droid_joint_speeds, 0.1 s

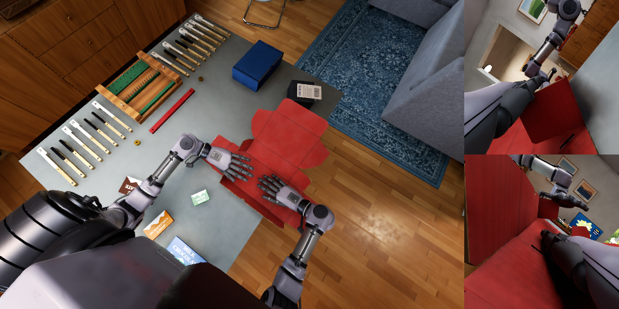R joints -3 1 98 59 -88 -84, 368 -91 713, 4 36 -93, 8 93 37, 29, tips 55 104 74, 30 143 97, 5 153 103, -20 145 98, -44 122 85. L joints -12 14 114 81 -78 -90, 360 118 795, 29 -50 -81, 7 86 -51, 28, tips 52 -105 74, 30 -143 97, 5 -153 102, -20 -145 97, -44 -122 85. Torso joints 599. Base. Camera 204 28 1523, 27 17 -95, 55 -84 0

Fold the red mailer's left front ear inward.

[0.00, 0.01, 0.01, 0.00, 0.00, 0.01, 0.85, 0.000, 0.000, 0.000, 0.000, 0.000, 0.000, 0.000, 0.021, -0.012, 0.000, 0.000, 0.000, 0.000, 0.000, 0.000, 0.09, -0.10, -0.12, -0.07, -0.05, -0.05, 0.70, 0.000, 0.000, 0.000, 0.000, 0.000, 0.000, 0.000, 0.000, 0.000, 0.000, 0.000, 0.000, 0.000, 0.000, 0.000, -0.002, 0.000, 0.000, 0.00]
